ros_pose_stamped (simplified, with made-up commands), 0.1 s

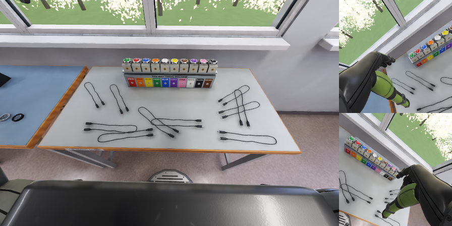R 352 -87 543, -1 1 -100, 100 -1 -1, 63, tips 15 -8 124, 15 98 125, 7 44 75, -10 40 66, -22 39 60. L 467 304 501, 0 -1 -100, -100 0 0, 96, tips 15 12 123, 21 -106 124, 4 -106 125, -13 -107 122, -28 -104 102. Base. Head 1 56. Camera 94 3 555, 56 1 -83, 2 -100 0
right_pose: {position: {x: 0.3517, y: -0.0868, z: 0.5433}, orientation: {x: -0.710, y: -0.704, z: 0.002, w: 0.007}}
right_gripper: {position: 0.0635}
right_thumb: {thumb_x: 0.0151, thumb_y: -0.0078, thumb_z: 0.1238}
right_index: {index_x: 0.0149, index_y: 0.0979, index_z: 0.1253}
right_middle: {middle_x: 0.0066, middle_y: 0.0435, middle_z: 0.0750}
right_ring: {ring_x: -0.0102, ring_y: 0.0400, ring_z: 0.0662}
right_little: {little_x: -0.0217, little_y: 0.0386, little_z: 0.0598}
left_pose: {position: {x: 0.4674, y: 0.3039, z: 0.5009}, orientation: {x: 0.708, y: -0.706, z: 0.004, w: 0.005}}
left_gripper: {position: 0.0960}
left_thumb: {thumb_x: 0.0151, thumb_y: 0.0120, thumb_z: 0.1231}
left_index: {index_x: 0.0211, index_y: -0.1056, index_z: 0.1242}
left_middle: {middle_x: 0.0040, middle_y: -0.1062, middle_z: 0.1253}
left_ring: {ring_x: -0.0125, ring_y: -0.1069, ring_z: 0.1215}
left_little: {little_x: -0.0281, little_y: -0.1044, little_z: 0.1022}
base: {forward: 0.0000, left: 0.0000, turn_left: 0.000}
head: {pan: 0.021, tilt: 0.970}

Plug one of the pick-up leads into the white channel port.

right_pose: {position: {x: 0.3540, y: -0.1113, z: 0.5378}, orientation: {x: -0.722, y: -0.691, z: 0.018, w: 0.043}}
right_gripper: {position: 0.0482}
right_thumb: {thumb_x: 0.0151, thumb_y: 0.0029, thumb_z: 0.1246}
right_index: {index_x: 0.0150, index_y: 0.0859, index_z: 0.1191}
right_middle: {middle_x: 0.0064, middle_y: 0.0433, middle_z: 0.0756}
right_ring: {ring_x: -0.0104, ring_y: 0.0399, ring_z: 0.0668}
right_little: {little_x: -0.0214, little_y: 0.0387, little_z: 0.0593}
left_pose: {position: {x: 0.4674, y: 0.3266, z: 0.4908}, orientation: {x: 0.714, y: -0.699, z: 0.025, w: 0.018}}
